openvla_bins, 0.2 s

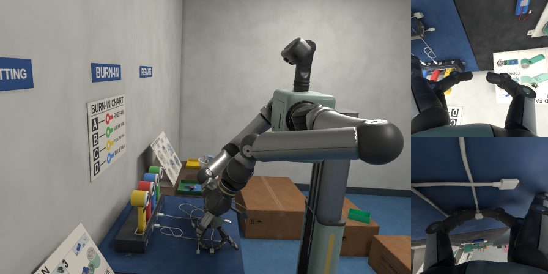R 29 465 1185, 3 97 -22, 100 -4 -4, 10, tips 0 -16 129, 23 99 132, 0 11 131, -23 99 132. L -14 278 879, -48 81 33, -30 21 -93, 23, tips 0 21 129, 23 -102 129, 0 -19 131, -23 -101 131. Base. Camera 724, 5 -97 -23

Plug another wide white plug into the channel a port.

127 127 128 128 128 128 0 128 130 126 128 123 133 128 125 126 128 123 133 128 128 128 128 128 128 46 128 128 128 128 128 128 128 128 128 128 128 128 128 128 128
